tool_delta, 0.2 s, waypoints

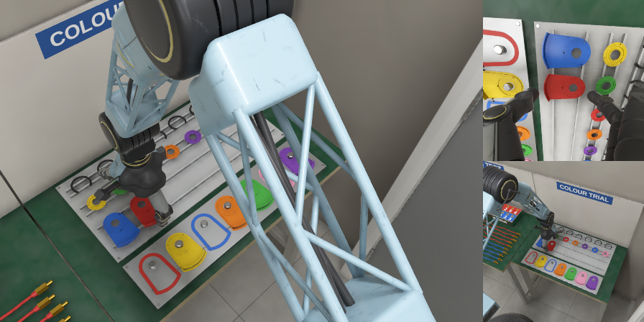R -167 911 525, -2 100 1, -69 -2 73, 91, tips 0 -58 176, 30 122 159, 0 56 178, -30 122 159. Camera 951, 5 81 58, 100 -6 0

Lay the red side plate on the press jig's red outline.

R501498514500500500498t500502500i500502498m500498500r500502498
